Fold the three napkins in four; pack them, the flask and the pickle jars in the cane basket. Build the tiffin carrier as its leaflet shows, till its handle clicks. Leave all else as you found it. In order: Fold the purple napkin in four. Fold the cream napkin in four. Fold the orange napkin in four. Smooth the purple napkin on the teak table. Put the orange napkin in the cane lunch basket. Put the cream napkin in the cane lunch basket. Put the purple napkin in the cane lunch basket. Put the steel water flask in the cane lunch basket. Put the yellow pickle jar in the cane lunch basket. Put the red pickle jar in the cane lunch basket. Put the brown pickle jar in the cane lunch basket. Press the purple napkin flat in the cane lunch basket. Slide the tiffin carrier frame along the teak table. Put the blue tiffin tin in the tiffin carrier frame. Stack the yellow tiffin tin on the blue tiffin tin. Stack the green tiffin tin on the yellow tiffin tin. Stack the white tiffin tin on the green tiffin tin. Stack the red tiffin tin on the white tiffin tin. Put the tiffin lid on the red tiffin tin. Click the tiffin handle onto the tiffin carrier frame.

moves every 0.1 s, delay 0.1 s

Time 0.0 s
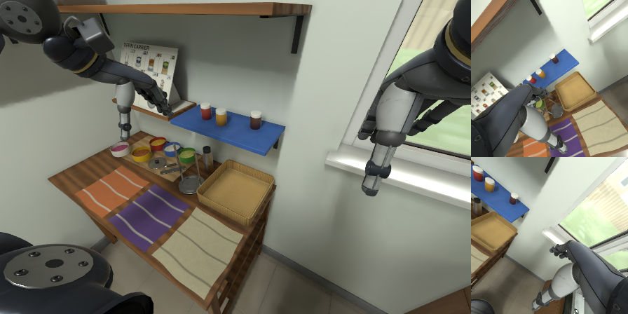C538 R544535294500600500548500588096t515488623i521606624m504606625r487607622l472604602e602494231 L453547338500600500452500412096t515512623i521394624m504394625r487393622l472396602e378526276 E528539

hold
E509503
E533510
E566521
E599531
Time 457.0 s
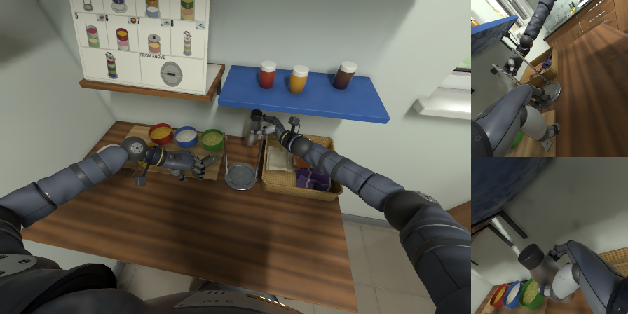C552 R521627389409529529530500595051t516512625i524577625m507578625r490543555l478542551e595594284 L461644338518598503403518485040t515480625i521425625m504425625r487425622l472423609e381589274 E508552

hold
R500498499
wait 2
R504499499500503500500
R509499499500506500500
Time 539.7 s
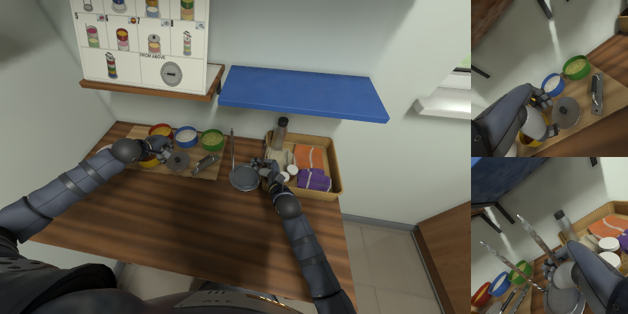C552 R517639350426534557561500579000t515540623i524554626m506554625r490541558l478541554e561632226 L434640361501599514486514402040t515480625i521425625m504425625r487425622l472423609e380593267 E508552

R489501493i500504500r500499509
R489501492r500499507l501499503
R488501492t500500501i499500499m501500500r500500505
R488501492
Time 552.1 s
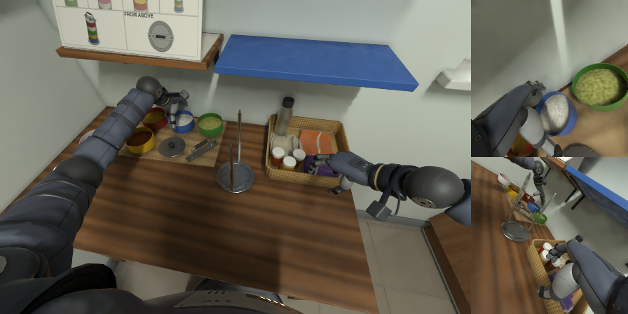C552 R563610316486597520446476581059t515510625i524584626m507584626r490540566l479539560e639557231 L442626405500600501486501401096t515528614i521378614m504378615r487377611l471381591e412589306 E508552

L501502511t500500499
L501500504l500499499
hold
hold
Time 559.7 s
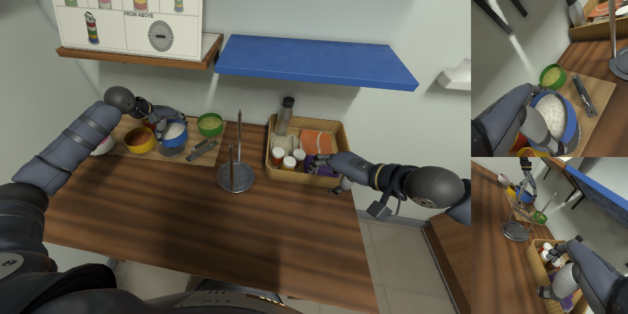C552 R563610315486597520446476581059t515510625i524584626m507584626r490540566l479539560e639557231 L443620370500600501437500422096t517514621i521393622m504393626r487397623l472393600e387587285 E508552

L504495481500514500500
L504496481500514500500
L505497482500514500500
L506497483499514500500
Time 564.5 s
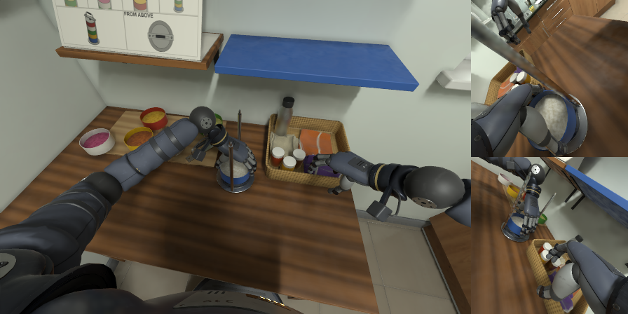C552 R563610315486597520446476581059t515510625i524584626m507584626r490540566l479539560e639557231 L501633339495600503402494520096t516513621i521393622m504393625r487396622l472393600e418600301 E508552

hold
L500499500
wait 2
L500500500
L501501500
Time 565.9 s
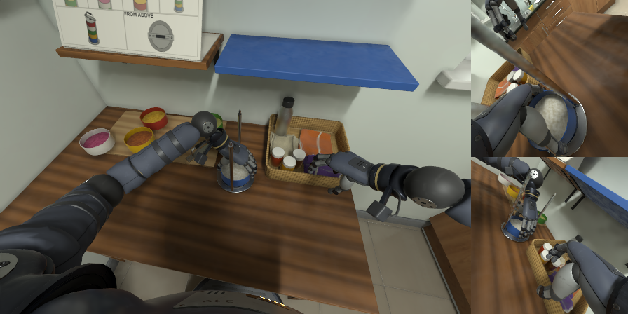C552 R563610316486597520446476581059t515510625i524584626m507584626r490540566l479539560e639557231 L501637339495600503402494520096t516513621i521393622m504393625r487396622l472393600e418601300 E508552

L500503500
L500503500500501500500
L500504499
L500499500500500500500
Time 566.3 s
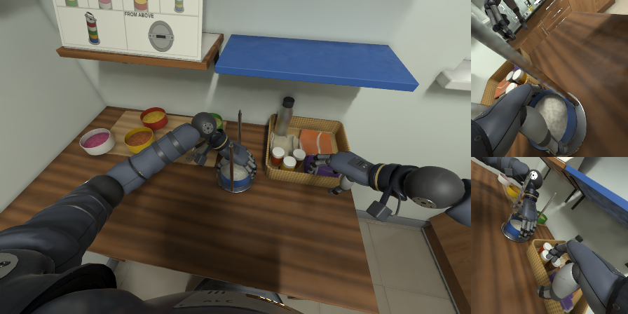C552 R563610316486597520446476580059t515510625i524584626m507584626r490540566l479539560e639557231 L501638340496600504402495520096t516514621i521393622m504393625r487397622l472393600e418602300 E508552

L500499500
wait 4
L501500500t497490502i500504502m500513502r501506501
Lt499497501i500501501m500504501r500502501
Lt500501500i500499500m500499500r500499500l500499499
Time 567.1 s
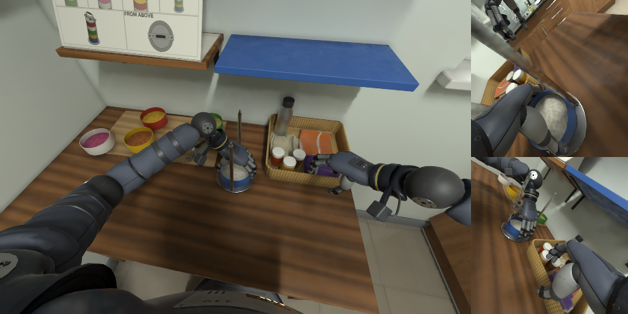C552 R563610316486597520446476580059t515510625i524584626m507584626r490540566l479539560e639557231 L501637339496600503402495520096t517514621i521391622m504393626r487397622l472393600e418601300 E508552

L500500500499500501500t499502499i500499499m500498499r500498500l500498498
Lt498503498i500498498m500497498r500497499l500496498
hold
Lt499501499r500498499
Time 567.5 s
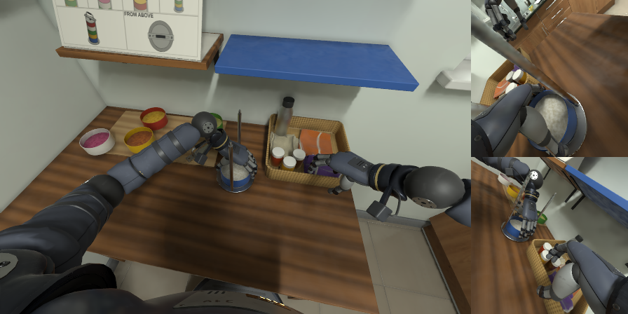C552 R563610315486597520446476581059t515510625i524584626m507584626r490540566l479539560e639557231 L501637339495600502402495520096t516518619i521389620m504390624r487394622l472390598e419601300 E508552

Li500502501
Lt500502499i500497498m500492494r500490494l500495496
Lt498507497i500493496m500490493r500487492l500493494
Lt501508497i500492496r501490493
Lt500506497i500494497r501494496
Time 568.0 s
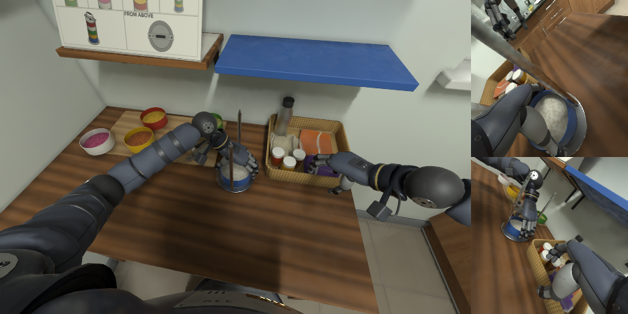C552 R563610315486597520446476581059t515510625i524584626m507584626r490540566l479539560e639557231 L501637339495600502402495520096t515522617i521385617m504382618r487383615l472384594e419601300 E508552

Lt500503498
Lt499501499
hold
hold
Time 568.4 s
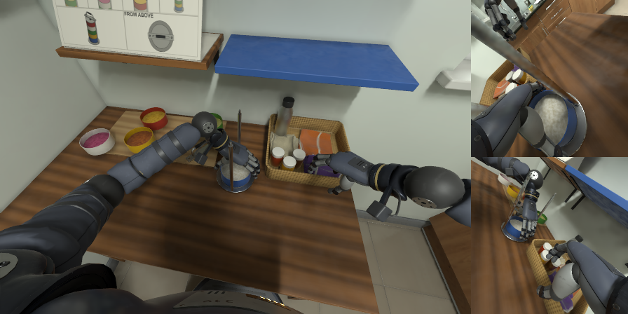C552 R563610315486597520446476581059t515510625i524584626m507584626r490540566l479539560e639557231 L501637339495600502402495520096t515526615i521381615m504380617r488380613l472383592e419601300 E508552

L500497499
L500489499
L500483500
L500487501
hold
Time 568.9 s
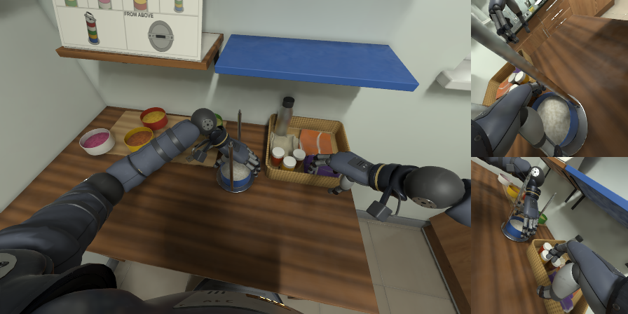C552 R563610316486597520446476581059t515510625i524584626m507584626r490540566l479539560e639557231 L501633339495600503402495520096t515526615i521381615m504380617r488380613l472383592e419600301 E508552

hold
hold
L496490500500500498500
L490480502499500496500
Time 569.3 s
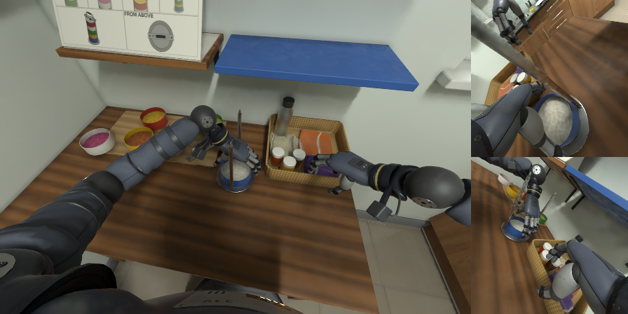C552 R563610315486597520446476581059t515510625i524584626m507584626r490540566l479539560e639557231 L501632339495600502402495520096t515526615i521381615m504380617r488380613l472383592e418599301 E508552

L483481504
L478487504498500498500
L473493505
L469497507
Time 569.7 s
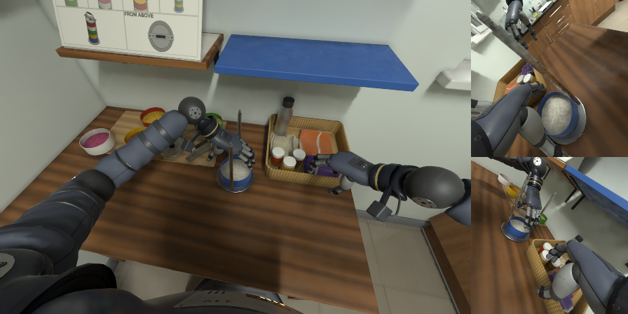C552 R563610316486597520446476580059t515510625i524584626m507584626r490540566l479539560e639557231 L494624341500600501402500520096t515526615i521381615m504380617r488380613l472383592e411597300 E508552

L466499507
L465498507500499500500
L465498508500497500500
L464498509500495500500t500501499i500499499m500499499r500499499
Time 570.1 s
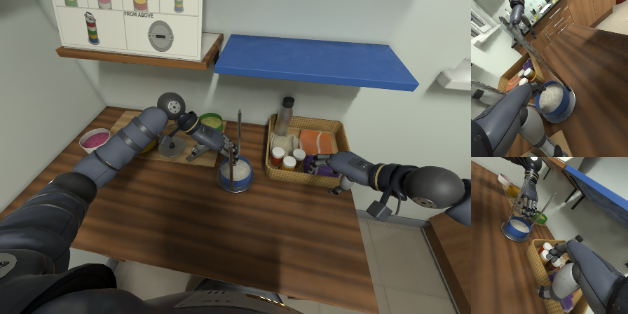C552 R563610315486597520446476580059t515510625i524584626m507584626r490540566l479539560e639557231 L479623344500600501402500519096t515526615i521381615m504380617r488380613l472383592e402594296 E508552

L464497510500493500500
L463497511500491500500l500499499
L463497511500490500500
L463497512500490500500
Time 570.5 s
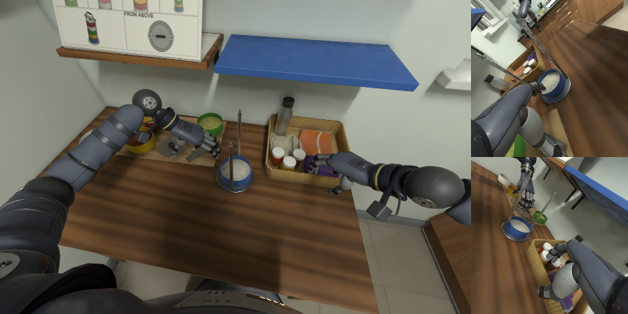C552 R563610315486597520446476581059t515510625i524584626m507584626r490540566l479539560e639557231 L463622349500600500400500507096t515527614i521380615m504379616r488379612l472382592e393591291 E508552

L464497514500490500500
L465499516500489500500
L465500517500489501500
L465500517500489501500
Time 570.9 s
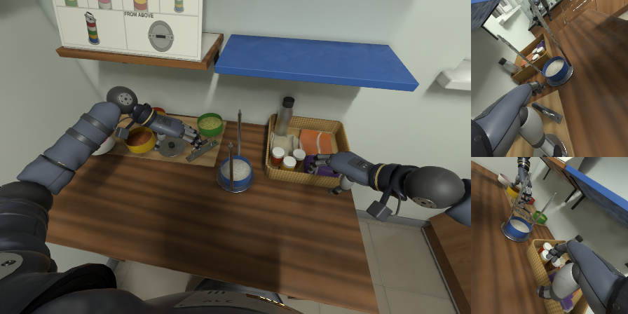C552 R563610316486597520446476581059t515510625i524584626m507584626r490540566l479539560e639557231 L447622355501600500400501491096t515527614i521380614m504379616r488379612l472382591e388587287 E508552

L466500518500489500500
L467500517500490500500
L468499517500490500500
L469500516500490500500
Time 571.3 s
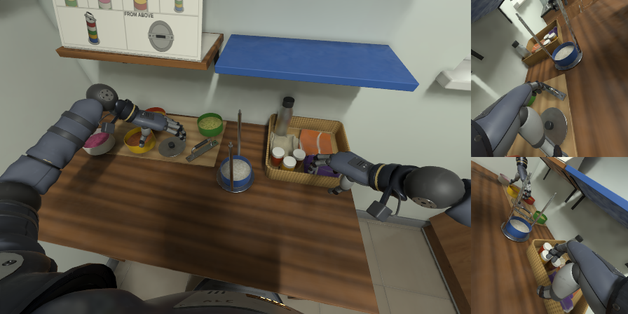C552 R563610316486597520446476581059t515510625i524584626m507584626r490540566l479539560e639557231 L432622363500600500403501476096t515527614i521380614m504379616r488379612l472382591e386585286 E508552

L470500516500490500500
L471500515500491501500
L472503515501492501500
L474506515501493500500
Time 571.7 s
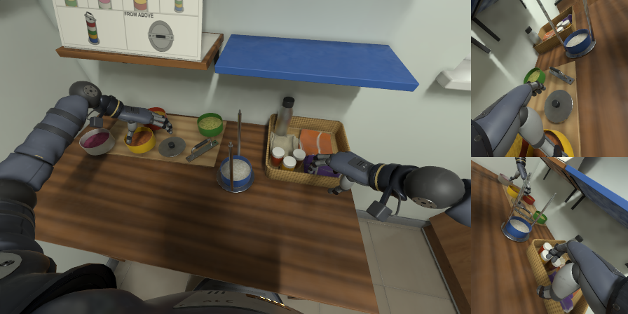C552 R563610316486597520446476581059t515510625i524584626m507584626r490540566l479539560e639557231 L419622369500600500408500462096t515527614i521380614m504379616r488379612l472382591e385583287 E508552

L476506514500495500500
L478505513500495501500
L480505512500495501500
L483504510500496500500
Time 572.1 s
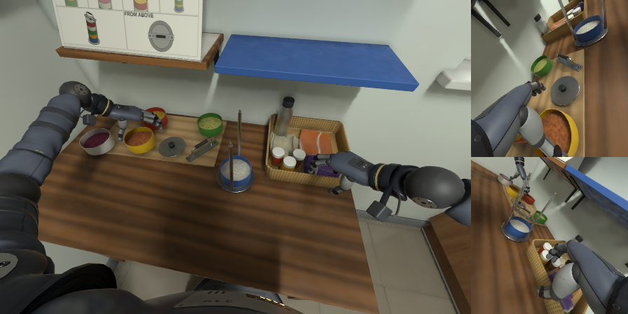C552 R563610315486597520446476581059t515510625i524584626m507584626r490540566l479539560e639557231 L409624376500600500411500454096t515527614i521380614m504379616r488379612l472382591e387582290 E508552

L490502506
L496501502
hold
hold
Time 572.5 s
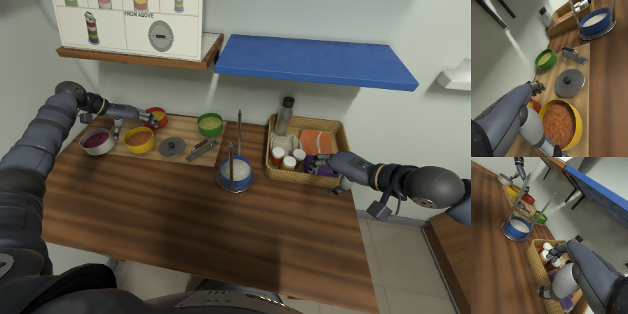C552 R563610315486597520446476581059t515510625i524584626m507584626r490540566l479539560e639557231 L405625378501600500412501452096t515527614i521380614m504379616r488379612l472382591e388582291 E508552

L500503500
L498507500500499501500
L497510500
L497511500i500499499r500500501l500501501
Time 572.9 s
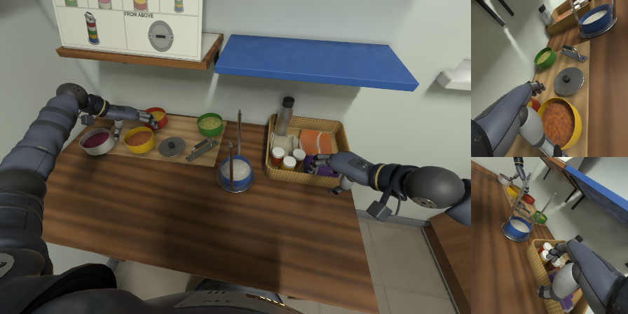C552 R563610315486597520446476581059t515510625i524584626m507584626r490540566l479539560e639557231 L404628378500600500413500451096t515527614i521380614m504379616r488379612l472382591e389583291 E508552

L498512500i500500501m500501501
L499513500t500498501i500502502m500502501r500502501l500502502
L499513500t500494503i500502501r500502501
L500511500t500498502i500503502m500502502r500502501
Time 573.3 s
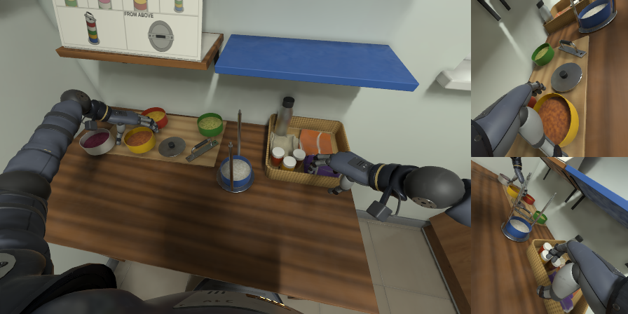C552 R563610315486597520446476581059t515510625i524584626m507584626r490540566l479539560e639557231 L403633378500600500413500451096t515525615i521381616m504380617r488380613l472384593e390584291 E508552

L500510500t500495503i500504502m500502501l500501501
L500509500t500488505i500508504m500504501
Lt500501499i500500501m500501500
Lt500504498i500497499m500499500
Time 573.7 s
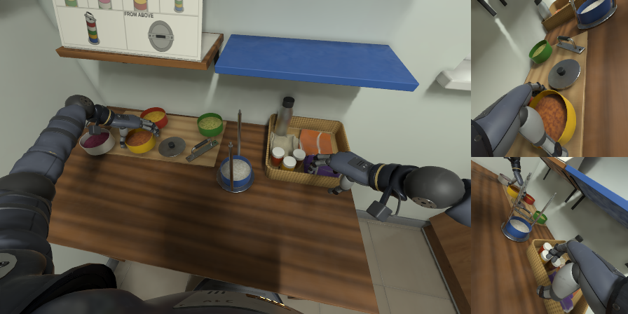C552 R563610316486597520446476580059t515510625i524584626m507584626r490540566l479539560e639557231 L403637378500600500413500451096t515518619i521386619m504383618r488381614l472384594e391586292 E508552

Lt500507497i500500501m500502503r500504503l500504503
Li500506503m500504503r500505503l500505504
Li500506504m500505503r500505503l500505504
Li500501500m500505503r500505503l500505504
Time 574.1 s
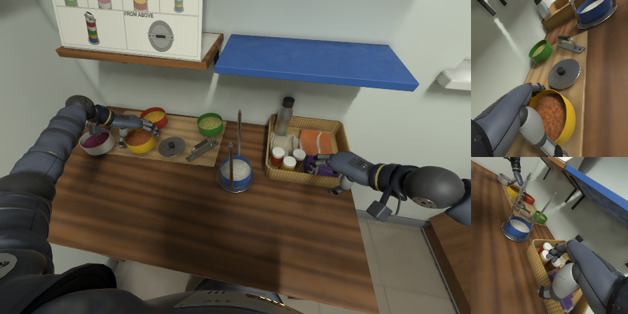C552 R563610315486597520446476581059t515510625i524584626m507584626r490540566l479539560e639557231 L404637378500600500413500451096t515525616i521387620m504386621r488385617l472389597e391586292 E508552

Lm500505503r500504503l500505504
Lm500505503r500504503
Lm500505503r500505503l501506504
Li500498500m500505502r500506502
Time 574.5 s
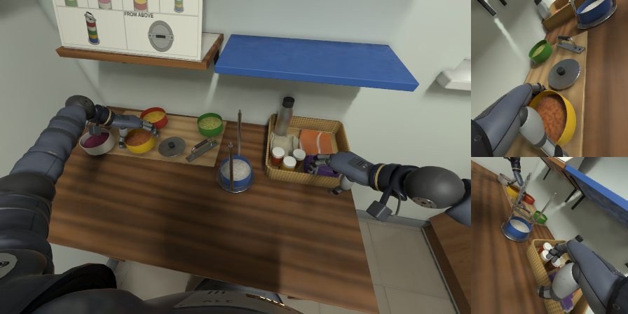C552 R563610315486597520446476581059t515510625i524584626m507584626r490540566l479539560e639557231 L404637378500600500413500451096t515525616i521386619m504391624r488390620l472395602e391586292 E508552

Li500498499m500501500r500504501l500501501
Lt500491504i500504501m500503500r500501500
Lt500481507i500510503m500505500
Lt501473508i500514505m500509501
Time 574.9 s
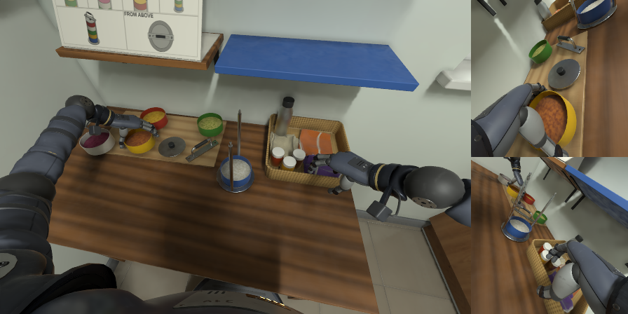C552 R563610316486597520446476581059t515510625i524584626m507584626r490540566l479539560e639557231 L403637378500600500413500451096t515518619i521389620m504393625r488394621l472397603e391586292 E508552

Lt500479505m500511502
Lt500482504i499513505m500517502r500504500l500501501
Lt499482503i499515505m500518502
L501502500r500505501
Lr500506501
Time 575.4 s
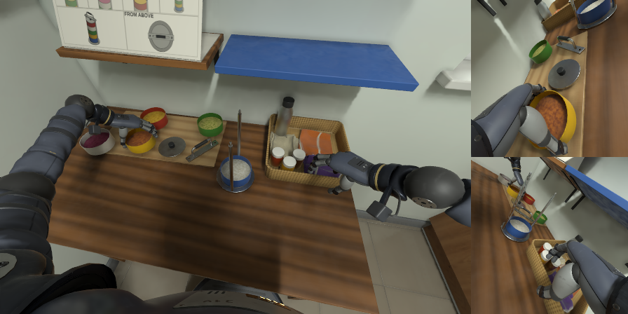C552 R563610316486597520446476580059t515510625i524584626m507584626r490540566l479539560e639557231 L403636378500600500413500451096t516514621i521392622m503393625r488396621l472398604e391585292 E508552

hold
hold
Lt498482503m501517501r500504501
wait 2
L500495500e496495498
L500487499t497482503
L503480499
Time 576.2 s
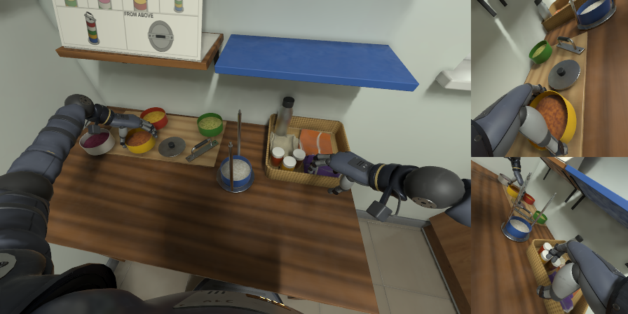C552 R563610315486597520446476581059t515510625i524584626m507584626r490540566l479539560e639557231 L404634378500600500413499451096t516514621i521392622m504394625r487396621l472398604e389584291 E508552

L506478496501501500500
L510479492500503500500
L514482490500504500500t496483503i500513503r501504501
L517485488500505499500
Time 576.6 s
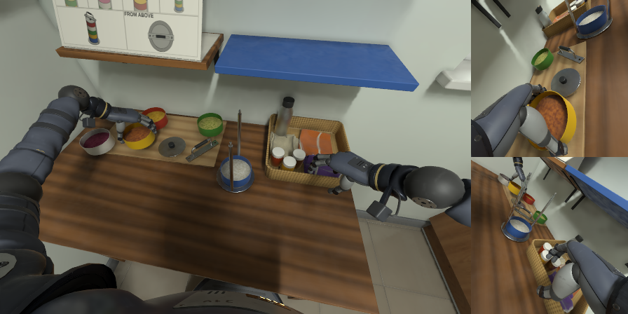C552 R563610315486597520446476581059t515510625i524584626m507584626r490540566l479539560e639557231 L408626375499600500411499454096t516514621i521392622m504394625r487396621l472398604e386582289 E508552

L520489487500506499500
L522492486500507500500
L524493485500508500500
L526494484500508500500i499510503r500505501
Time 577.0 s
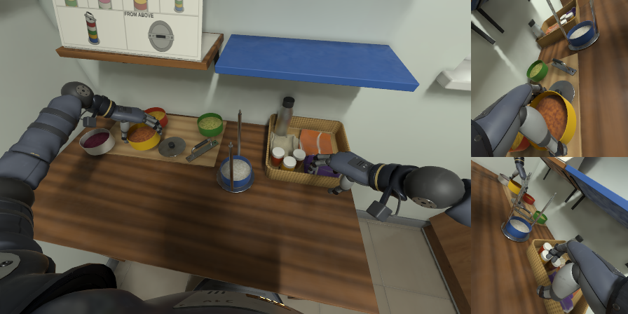C552 R563610315486597520446476581059t515510625i524584626m507584626r490540566l479539560e639557231 L417623369500600500407500464096t515514621i521394622m504394625r488396621l472398604e385583286 E508552

L527494484500508500500
L526495484499509500500
L526494484499509499500t497484502i499511503
L527494484500509499500
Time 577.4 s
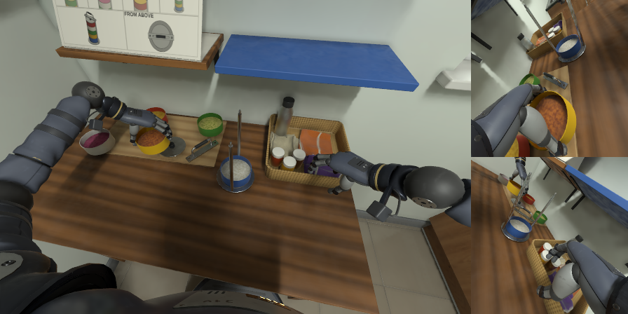C552 R563610315486597520446476581059t515510625i524584626m507584626r490540566l479539560e639557231 L429620362500600500403500476096t515514621i521393622m504394625r488396621l472398604e384584285 E508552

L528495484500509500500
L529496485500509500500
L529497487500509500500m501517501r501506502
L528497488500509500500
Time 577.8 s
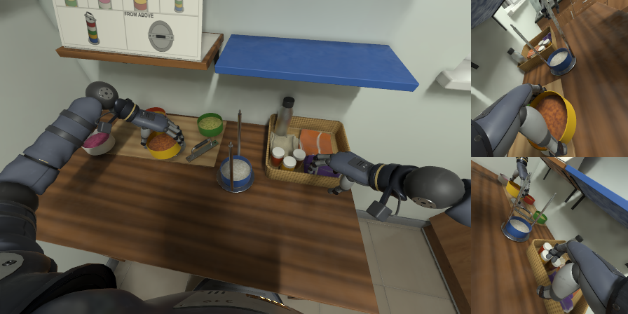C552 R563610315486597520446476581059t515510625i524584626m507584626r490540566l479539560e639557231 L441619356500600500401500490096t515514621i521393622m504394625r488397621l472398604e386586286 E508552

L528497489500510500500
L528497489500510500500
L528498489500509499500r501504501
L527499490500508499500
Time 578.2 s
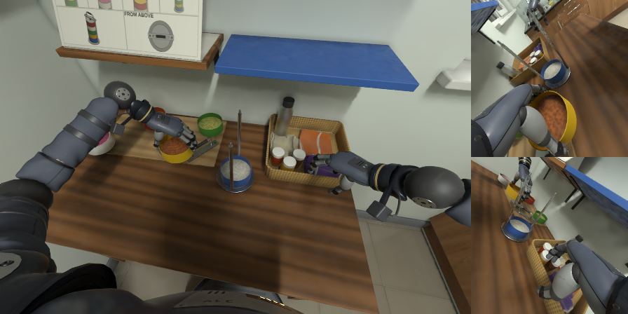C552 R563610315486597520446476581059t515510625i524584626m507584626r490540566l479539560e639557231 L453618351500600500400500504096t515514621i521393622m504394626r488397622l472398604e391588289 E508552

L526499491500507500500e509502509
L525499493500505500500
L524499494500504500500
L523499494500505500500
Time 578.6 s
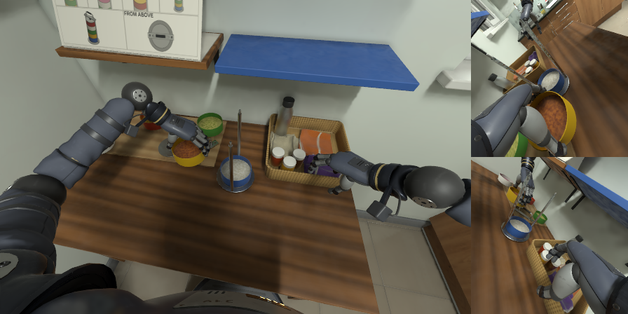C552 R563610315486597520446476581059t515510625i524584626m507584626r490540566l479539560e639557231 L464618347500600500401500513096t515514621i521396623m505395626r488397622l472398604e395589293 E508552

L522500495500505500500
L520500495500504499500
L517499496500503499500
L510499497t498485503i499507502m500515501r500505501
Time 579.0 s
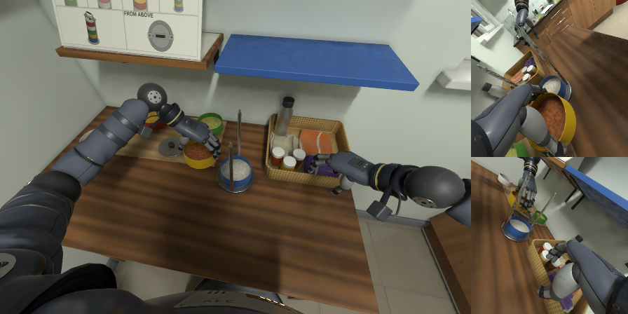C552 R563610315486597520446476581059t515510625i524584626m507584626r490540566l479539560e639557231 L473619345500600500402500519096t515514621i521396623m504395626r488397622l472398604e400591296 E508552

hold
hold
Lm500518501r501507502
L500499500
